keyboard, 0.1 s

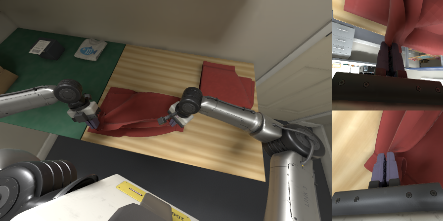R 39 514 141, -28 94 -20, -65 -4 76, 3. L -329 498 127, 13 86 -50, 98 -4 19, 4. Base. Head 25 69. Camera 577, 0 93 36, 100 0 0

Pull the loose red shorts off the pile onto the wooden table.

R> d1 f1 s1 i2 j1 z2 L> r1 w3 i1 q1 l2 z2
